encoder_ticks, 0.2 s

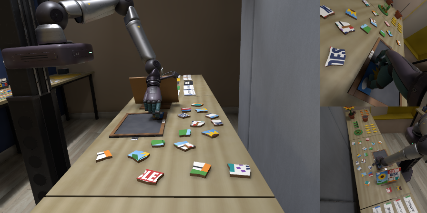R joints -49 79 -32 99 2 26 120, 447 29 11, 0 0 -100, 6 -100 0, 26, tips 16 18 107, 17 75 108, 6 44 70, -10 40 62, -22 40 55. Torso joints 797. Base. Camera 580 -870 319, -13 95 -27, 99 11 -7
1490,2950,1684,3175,2072,2341,3417,26,16,18,107,17,75,108,6,44,70,-10,40,62,-22,40,55,797,0,0,2048

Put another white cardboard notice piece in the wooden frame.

1490,2950,1684,3175,2072,2341,3417,25,16,19,106,17,75,108,6,43,74,-10,40,64,-21,39,59,797,0,0,2048
